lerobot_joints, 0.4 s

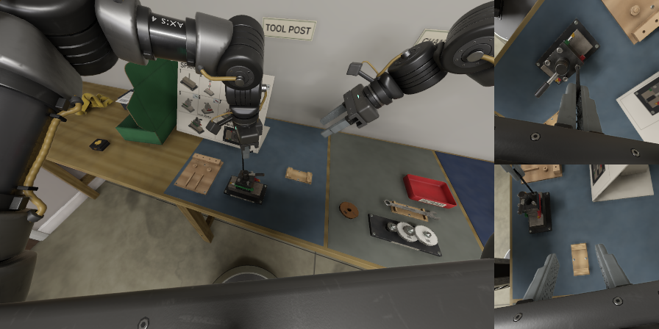R joints 100 60 -78 113 -72 23 81, 503 -271 244, 18 55 -82, 95 -31 0, 50. L joints 117 -4 -106 93 -70 25 108, 474 -27 178, 0 0 -100, 99 17 0, 4. Torso joints 732. Base. Head -4 51. Camera 126 -6 559, 62 -5 -78, -8 -100 0
{"right_j1.pos": 100.4, "right_j2.pos": 60.5, "right_j3.pos": -77.5, "right_j4.pos": 113.3, "right_j5.pos": -72.3, "right_j6.pos": 22.6, "right_j7.pos": 80.6, "right_grip.pos": 45, "left_j1.pos": 116.6, "left_j2.pos": -4.0, "left_j3.pos": -106.5, "left_j4.pos": 93.4, "left_j5.pos": -69.7, "left_j6.pos": 25.4, "left_j7.pos": 107.9, "left_grip.pos": 4, "t1.pos": 731.6, "forward.pos": 0.0, "left.pos": 0.0, "turn_left.pos": 0.0, "pan.pos": -4.3, "tilt.pos": 51.4}

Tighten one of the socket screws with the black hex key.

{"right_j1.pos": 100.4, "right_j2.pos": 60.5, "right_j3.pos": -77.5, "right_j4.pos": 113.3, "right_j5.pos": -72.3, "right_j6.pos": 22.6, "right_j7.pos": 80.6, "right_grip.pos": 45, "left_j1.pos": 121.5, "left_j2.pos": -4.7, "left_j3.pos": -112.8, "left_j4.pos": 97.0, "left_j5.pos": -60.5, "left_j6.pos": 28.1, "left_j7.pos": 58.0, "left_grip.pos": 0, "t1.pos": 731.4, "forward.pos": -0.1, "left.pos": 0.0, "turn_left.pos": 0.0, "pan.pos": -4.4, "tilt.pos": 51.4}
